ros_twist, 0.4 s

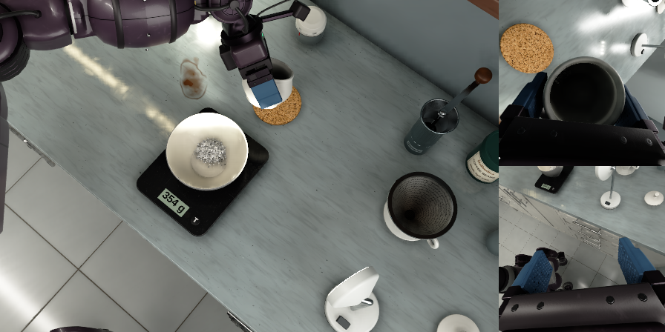R 567 -95 317, 10 79 -60, 99 -15 -3, 94. L 622 594 160, 33 -49 -81, 0 -86 52, 88. Camera 543 168 996, 4 31 -95, 99 -10 1

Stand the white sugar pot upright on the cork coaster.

right_twist: {linear: {x: 0.000, y: 0.000, z: 0.000}, angular: {x: 0.00, y: 0.00, z: 0.00}}
right_gripper: {position: 0.094}
left_twist: {linear: {x: 0.044, y: 0.041, z: -0.074}, angular: {x: 0.58, y: -0.39, z: -0.15}}
left_gripper: {position: 0.078}
